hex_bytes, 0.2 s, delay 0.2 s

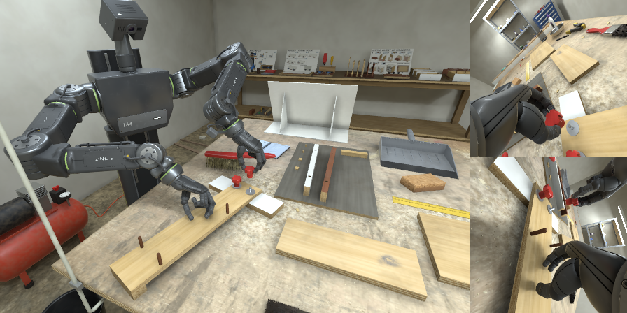R -110 431 513, 11 89 -44, 98 -2 22, 29, tips 12 19 104, 20 60 106, 6 60 105, -8 34 56, -18 33 50. L 36 358 636, 0 100 1, -95 0 30, 23, tips 13 -21 104, 20 -56 105, 5 -56 105, -9 -36 47, -19 -35 42. Base. Camera 476, -1 45 89, 100 3 0

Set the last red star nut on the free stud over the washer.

8028047FE8008008009EF8008008007F37F87FA8008008008008008008008008007FF7FB805800800800E66800800800800800800800800800800800800800800800800800800
